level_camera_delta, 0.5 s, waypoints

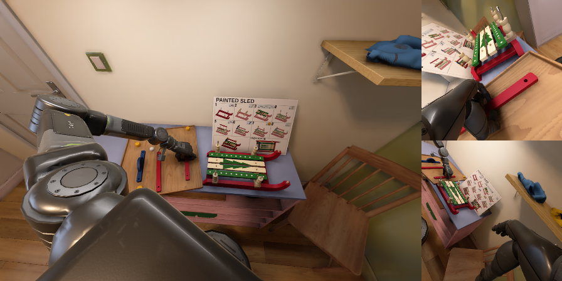R 600 248 91, 0 100 0, -35 0 94, 96, tips 15 -12 123, 21 106 124, 4 106 125, -13 107 122, -28 104 102. L -131 653 425, 0 100 0, -99 0 -13, 8, tips 18 -30 106, 18 -62 108, 6 -44 64, -10 -41 57, -21 -40 52. Base. Head 34 49. Camera 658, 0 75 66, 100 0 0

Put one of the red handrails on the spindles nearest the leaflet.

R500500499500500500500 L527413501499476500492t500496497i501507497m500499498r499498499l500499499 B500500500 E499500
